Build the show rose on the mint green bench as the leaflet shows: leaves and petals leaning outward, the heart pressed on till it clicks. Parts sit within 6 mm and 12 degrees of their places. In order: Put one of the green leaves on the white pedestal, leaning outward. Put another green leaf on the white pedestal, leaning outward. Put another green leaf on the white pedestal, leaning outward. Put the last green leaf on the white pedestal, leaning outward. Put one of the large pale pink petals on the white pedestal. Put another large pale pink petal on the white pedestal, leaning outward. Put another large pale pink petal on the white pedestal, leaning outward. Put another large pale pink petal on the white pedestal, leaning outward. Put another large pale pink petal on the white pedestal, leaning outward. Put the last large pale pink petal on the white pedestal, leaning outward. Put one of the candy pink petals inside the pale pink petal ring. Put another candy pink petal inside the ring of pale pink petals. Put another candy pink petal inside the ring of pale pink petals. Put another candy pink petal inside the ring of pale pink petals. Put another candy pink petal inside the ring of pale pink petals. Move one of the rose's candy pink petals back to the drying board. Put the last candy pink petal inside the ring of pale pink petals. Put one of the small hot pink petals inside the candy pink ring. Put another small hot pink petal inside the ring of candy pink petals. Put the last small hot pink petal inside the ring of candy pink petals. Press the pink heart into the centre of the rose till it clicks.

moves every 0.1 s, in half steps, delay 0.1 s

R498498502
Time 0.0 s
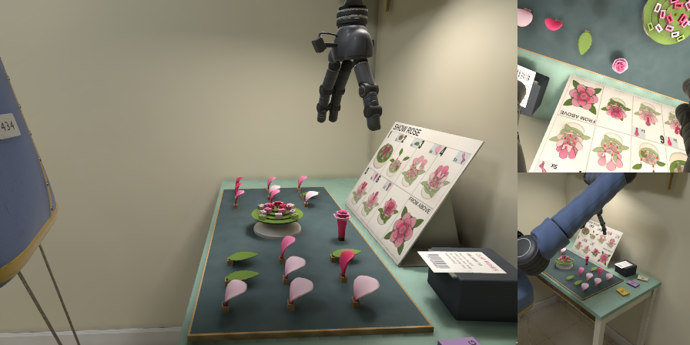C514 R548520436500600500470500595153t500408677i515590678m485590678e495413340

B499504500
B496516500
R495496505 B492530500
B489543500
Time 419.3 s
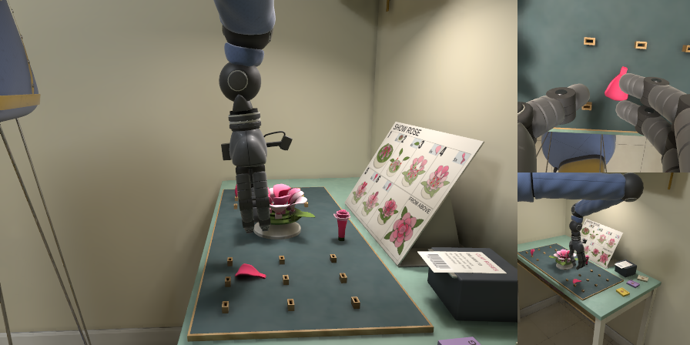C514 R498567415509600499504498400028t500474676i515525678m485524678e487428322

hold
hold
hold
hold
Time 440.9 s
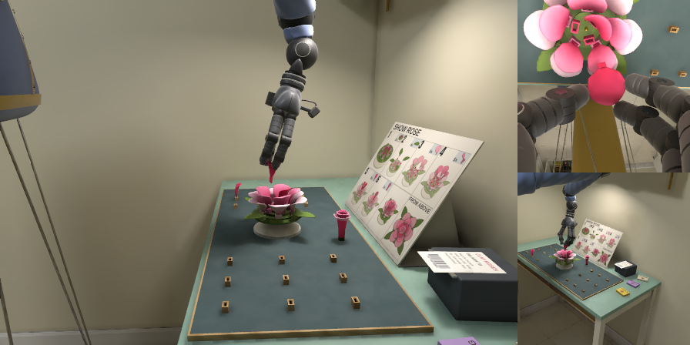C514 R507547463469593484511487402029t500474676i515530678m485521676e502413387

hold
R496500501
hold
hold
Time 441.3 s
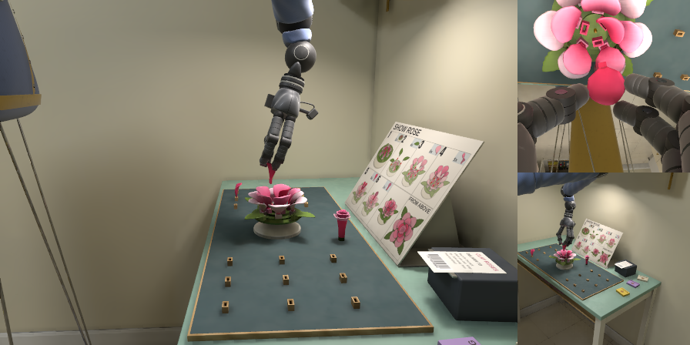C514 R507548465469593483514487402030t500474677i515530678m485521676e502413390

R498504502
R498514502
R498528500
R498538500502500500500
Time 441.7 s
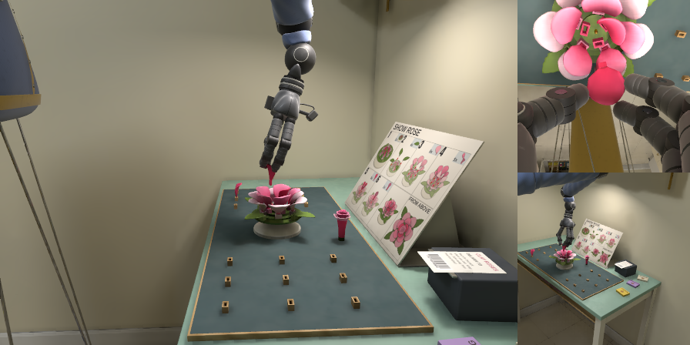C514 R507550465469593483514487402030t500474677i515530678m485521676e502414390

R498542502
R498536502
R498526502500500498500
R498516502
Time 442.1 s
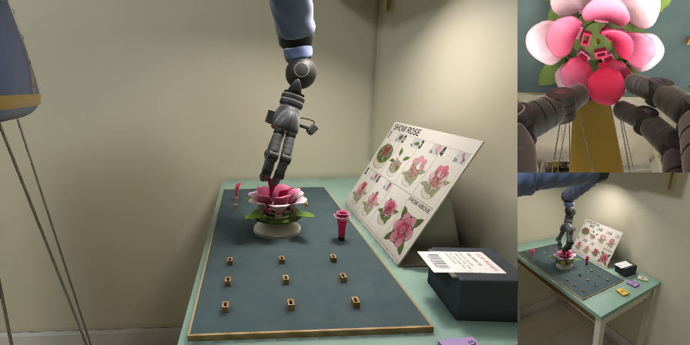C514 R507558465468593483514487402030t500474677i515530678m485521676e503420391

R498512502
R498512502
R498512502
R498510502
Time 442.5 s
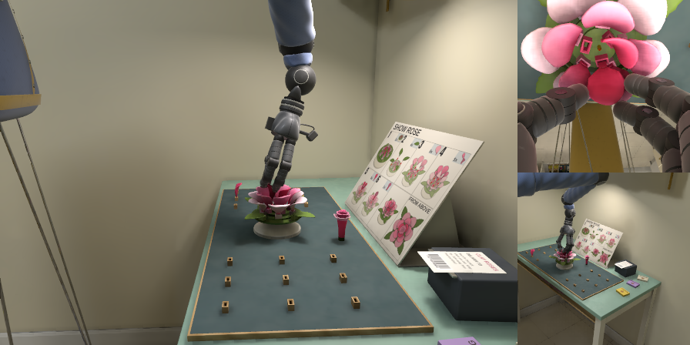C514 R507562465469594484514487402030t500474677i515530678m485521676e503423392

R498506502
R498502500
hold
R498498502
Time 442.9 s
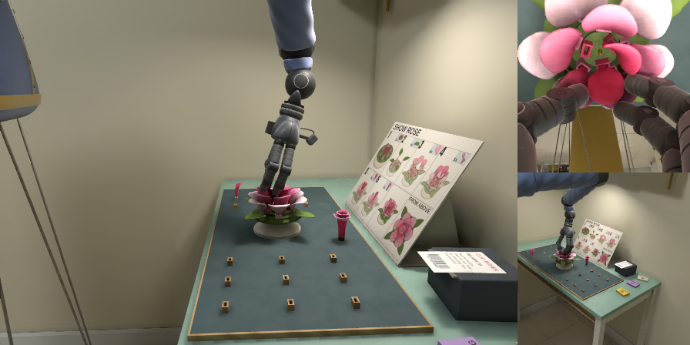C514 R507564465469594484514488402030t500474677i515530678m485521676e503424392

hold
hold
R496498499t500505499i500493498
Rt500502500i500497500
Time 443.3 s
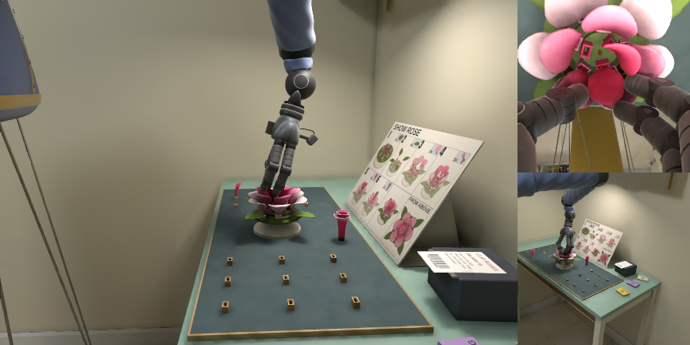C514 R507564465469594484514488402030t500474677i515530678m485521676e503424392

R498496500t500499500i500501500m500501500
Rt500498500i500502500m500502500
Rt500497500i500503500m500504500
Rm500503500
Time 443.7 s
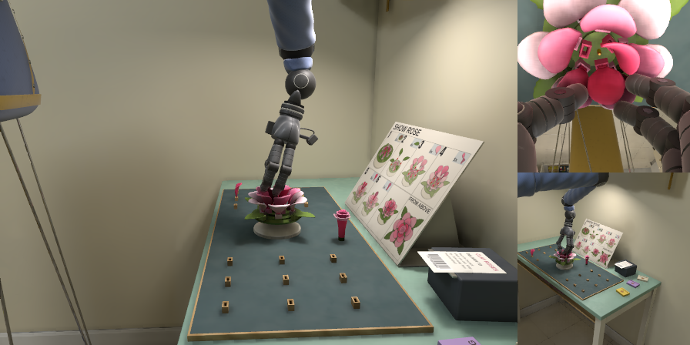C514 R507564465469594484514488402032t500472677i515531678m485522676e503424392

R498494502i500501500
R496486501i500498500
R495474503500504500500t500498500i500496500m500501500
R494462509500514500500i500497500m500503501
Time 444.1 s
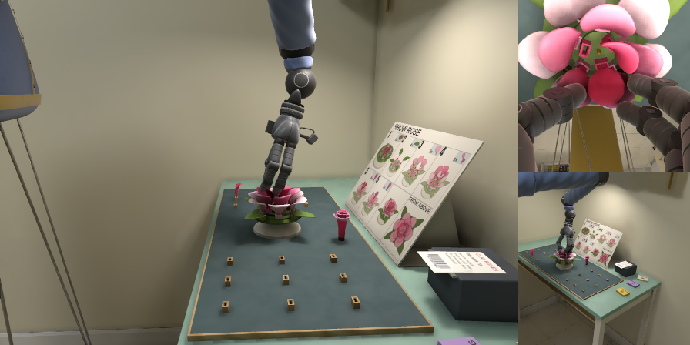C514 R507563465469594484514488402036t500470677i515533678m485525676e503424391

R488462526500542498500m500504501e500500471
R481468543500570498500m500504501
R477480552500586498500
R477492552500588498500
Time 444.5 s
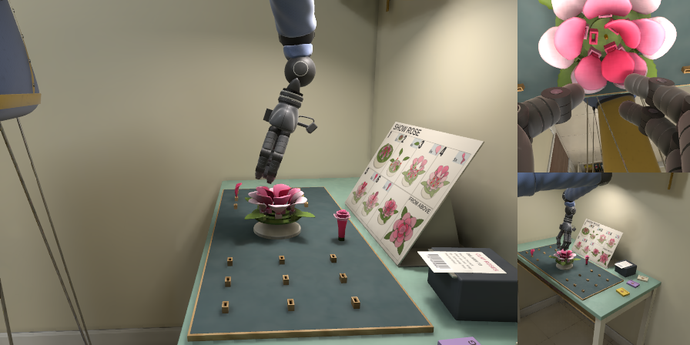C514 R505556470467594494484488402038t500469677i515530678m485528677e503423384

R476498554500588498500
R476498554500588498500
R474498556501590496500e494552452
R474498556501588496500e493546464
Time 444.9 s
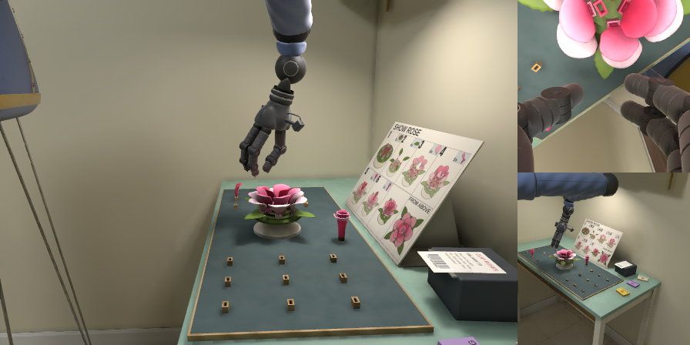C514 R501555482471595514427488432039t500469677i515530678m485529678e503435371

R474498556500588498500e496546481
R474498556500586498500
R474500556498584498500
R474498554498582500500
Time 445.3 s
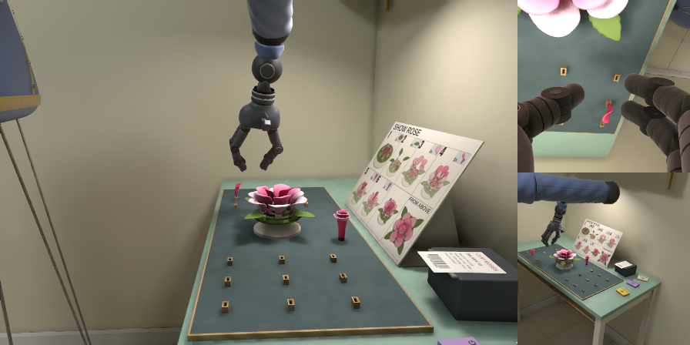C514 R496555494487595527401489491039t500469677i515530678m485529678e502444368

R474498554498582500500e503526546
R475498552498580500500e504516560
R474498554498578500500
R477500552498578500500e499534584
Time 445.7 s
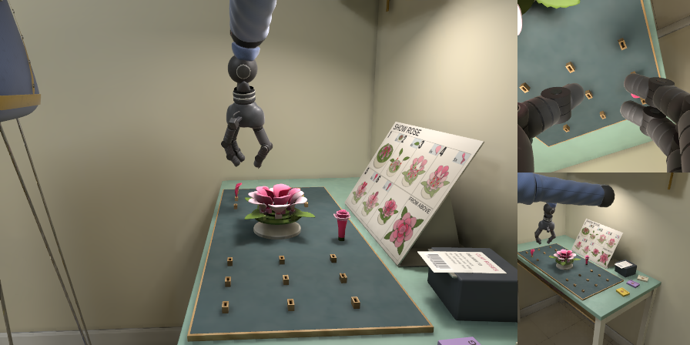C514 R492555505504596528413489549039t500469677i515530678m485529678e503449378

R477498552498578500500e497530593
R477498552496576499500e494518605
R476498554496576499500e490508616
R476500554498576500500e485500618
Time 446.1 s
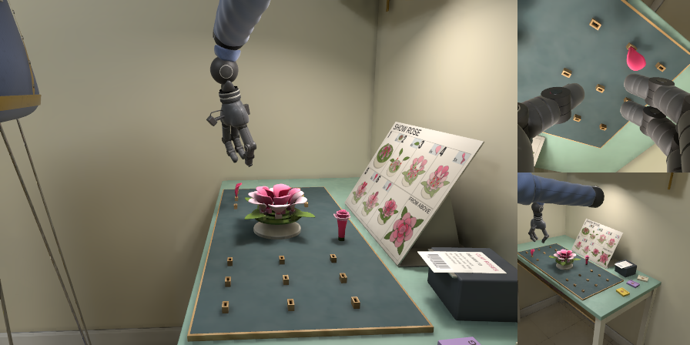C514 R488555516517596520454490588039t500469677i515530678m485529678e502454398

R477506550498574502500e484460621
R480532547498570502500e479438626
R485556540498560500500e476442613
R491564523498534500500e479456581
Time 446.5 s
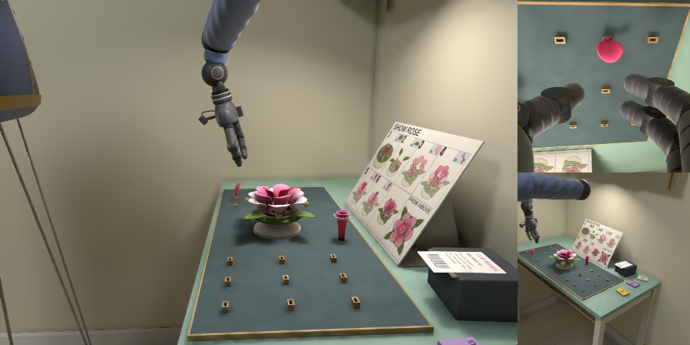C514 R484559526524597507507491599039t500469677i515530678m485529678e498447424

R497554505e486468546
R500534498e494488517
R498516498e500500502
R498504498e501508496
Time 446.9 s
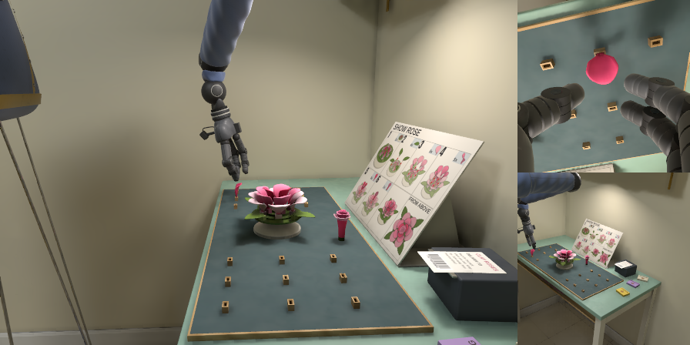C514 R483571529525597502522492597039t500469677i515530678m485529678e495440437

Re501508496
hold
hold
R498504502t500498500i500502500m500503501
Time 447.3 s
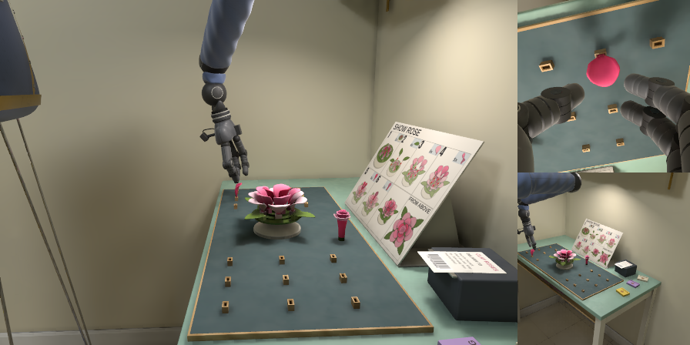C514 R483572529524597503522492597039t500469677i515530678m485529678e495441436

R496512501
R496522501500498500500
R498528502m500501500
R498526500
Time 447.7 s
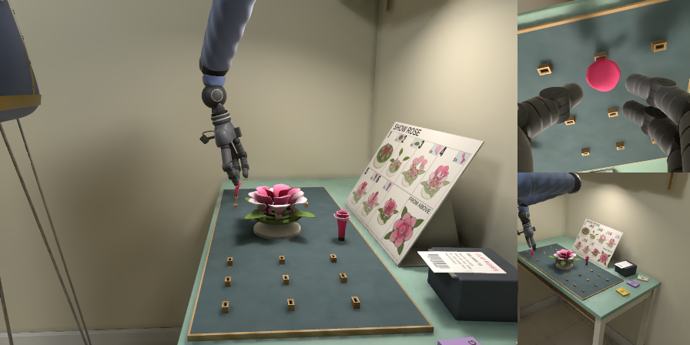C514 R483574529524597503521492597042t500467677i515531678m485532678e495443436

R496518501
R496510501
hold
R498500502
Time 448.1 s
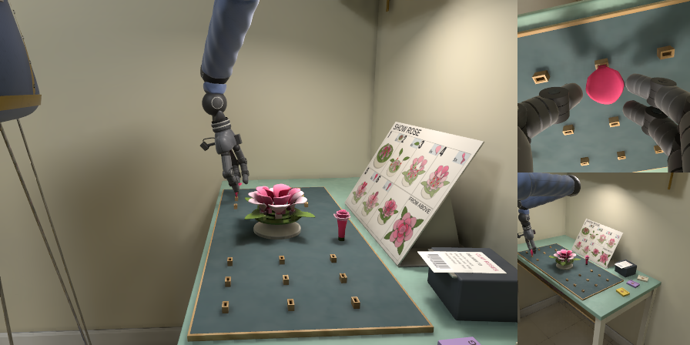C514 R483579529524597503521492597043t500467677i515532678m485532678e495446437

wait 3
Rt500506500i500495500m500494500
R500498500
Rt500506500i500495500
Rt500502499i500499499m500499499
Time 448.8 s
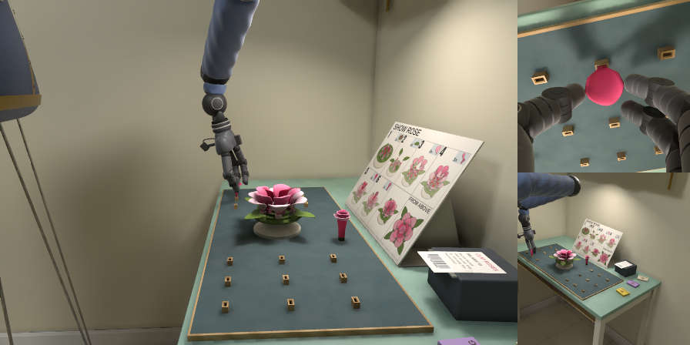C514 R483580529524597503521491597036t500470677i515529678m485528678e495447437

Rt500504498i500496499m500498499
Rt500507497i500494498m500496498
Rt500508498i500492498
Rm500497499
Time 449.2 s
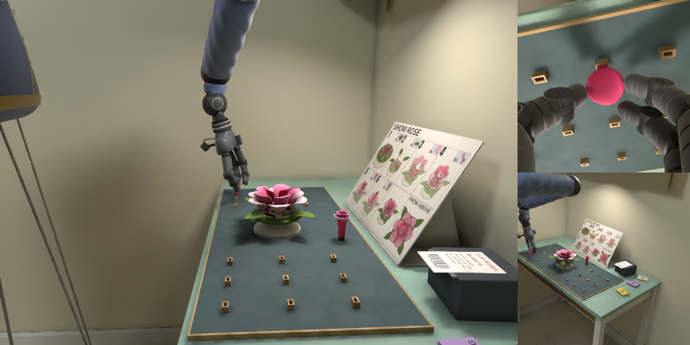C514 R483580529524597503521491597033t500472676i515529678m485525677e495447436

Rm500498500
Ri500491498m500498500
hold
Rt500507498
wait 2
R494496501502502492500e495494513
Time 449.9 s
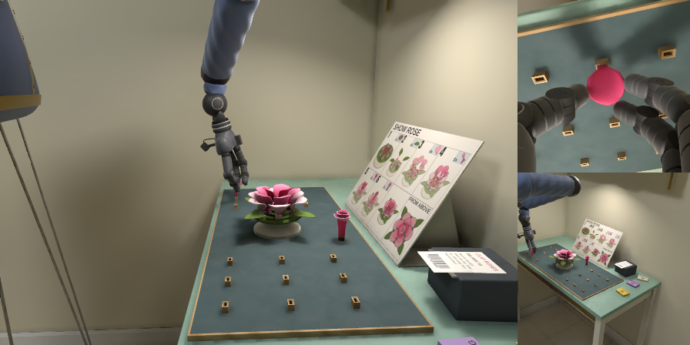C514 R483580529524597503521491597030t500473676i515529678m485521676e495447436

R490492500501502486500
R490486500500502490500
R496478501501500496500
R498464500500488500500
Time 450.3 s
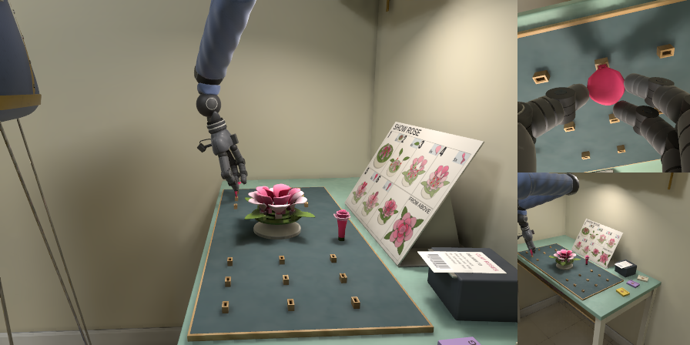C514 R482578529530595504522489597030t500474676i515530678m485521676e494445439

R498452498498476500500
R498432498498468500500
R498414500500466500500e514434462
R498406500500466500500e512428462
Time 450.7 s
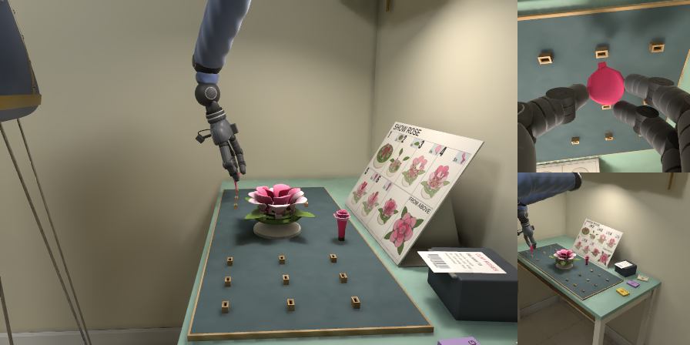C514 R482568528530595508507490599030t500474676i515530678m485521676e496437435

R500408498500464498500i500490497m500499500e512432452
R514424474500464500500e518444426
R525444450500464500500e521458400
R537468430500464500500e520474386
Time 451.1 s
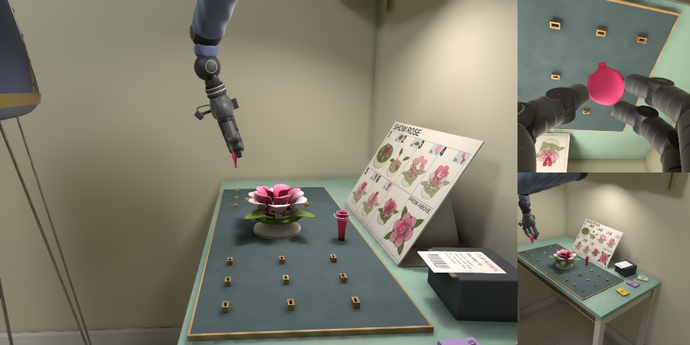C514 R484550526528595516480489597029t500474676i515530678m485521676e499422424

R541488421500466500500e518490375
R544498417500466500500e515502370
R544498417500464500500e509502369
R542498419502464500500e502498367
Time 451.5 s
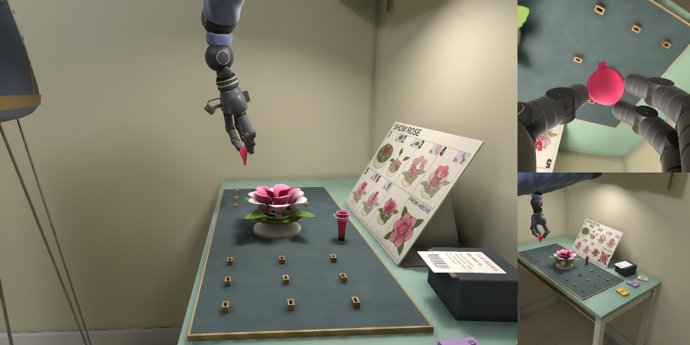C514 R492546510523595523455490589029t500474676i515529678m485520676e502417398

R542498417502464500500
R542498417500464500500
R544498419500464500500e486502383
R544498417500466500500e482500392
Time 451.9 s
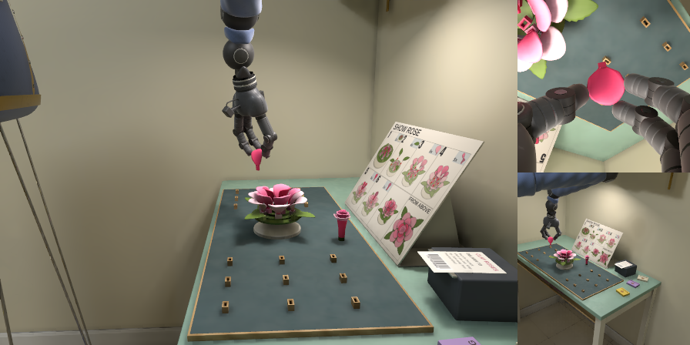C514 R502546492516594529433489573029t500474676i515529678m485520676e502417372

R544498419502466500500e478498399
R537500430502464500500
R530504445500466500500
R517508467500470500500
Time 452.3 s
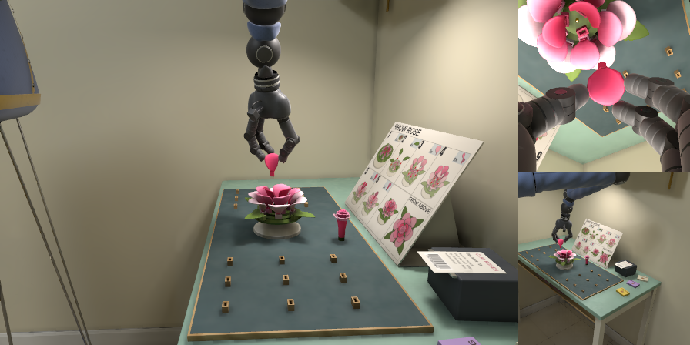C514 R511546475508594533416488553029t500474676i515529678m485520676e497416351

R507508487500476500500
R500504498500488500500
hold
hold
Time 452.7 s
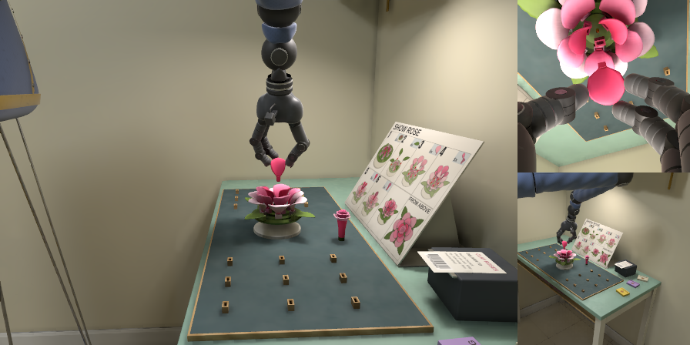C514 R514548470502594535408488538029t500474676i515529678m485520676e496417346

hold
R496504501
R496514501
R498530502
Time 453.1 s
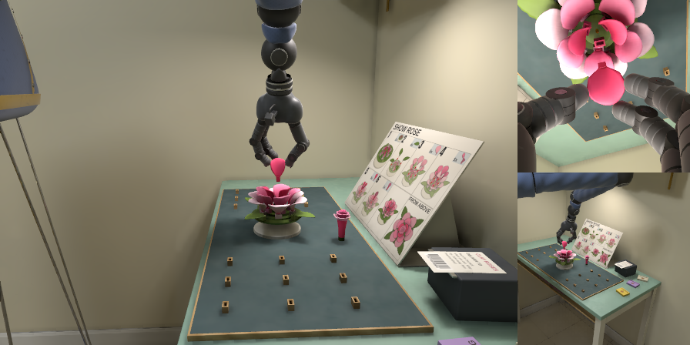C514 R514548470502594535408488538029t500474676i515529678m485520676e496417346

R498538502e506524511
R498540502500500500500
R496536501
R496526499
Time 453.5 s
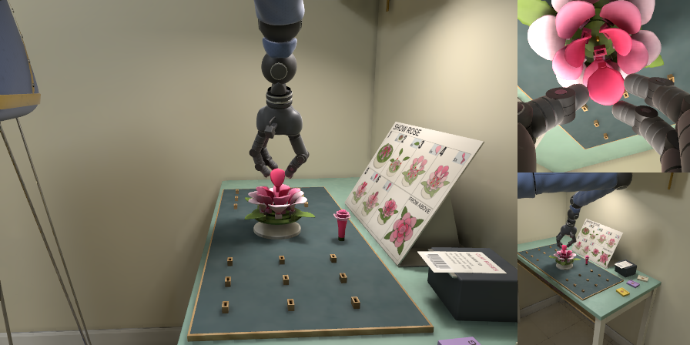C514 R514556471502594534408488538029t500474676i515529678m485520676e497421348

R496514499500500500500
R496512501
R498512502
R498512502
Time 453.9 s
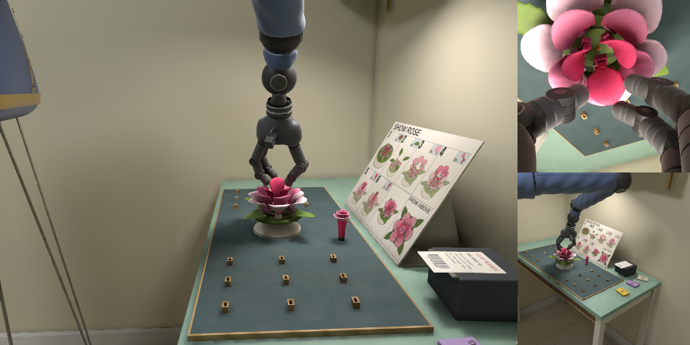C514 R513561470501594534408487538029t500474676i515529678m485520676e498425349

R498510502
R498510500
Rt500505499i500488497
hold
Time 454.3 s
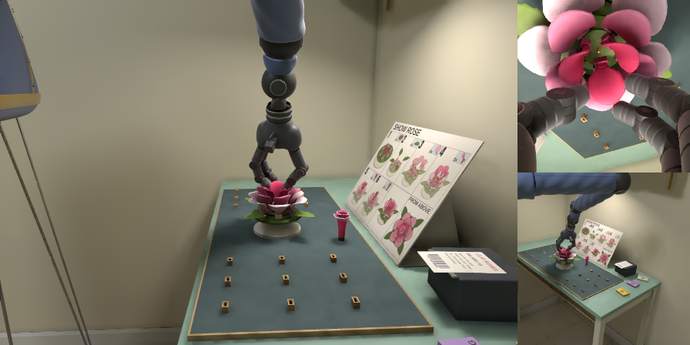C514 R513563471502594534408488537028t500475676i515530678m485520676e498426349

R496504499
hold
hold
hold
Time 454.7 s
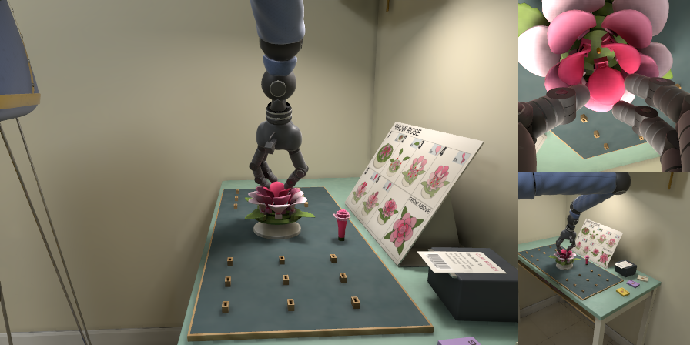C514 R513564471502594535408488537028t500474676i515530678m485520676e498427349

R497500497t500503499i500491498
R496498499t500501500i500497499
R496498499t500499500i500501500m500501500
Rt500498500i500502500m500502500
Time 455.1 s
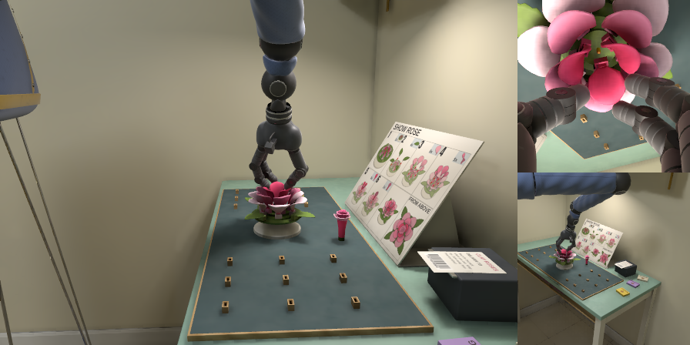C514 R513564471502594534408488537029t500474676i515530678m485520676e498427349

Rt500497500i500502500m500504500
R496498499m500503500
R496494499t500497500
R498490498t500496501
